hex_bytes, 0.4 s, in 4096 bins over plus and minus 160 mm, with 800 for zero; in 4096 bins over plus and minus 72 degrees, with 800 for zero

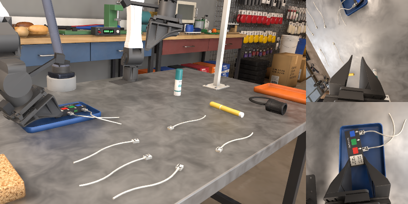R -245 268 722, 34 84 43, 78 0 -62, 39. L -10 105 902, -8 94 -33, -15 32 94, 26. Camera 288, 2 30 95, 100 -6 0

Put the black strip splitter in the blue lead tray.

7EE80080F8067F77FE46B800800800800800800A87
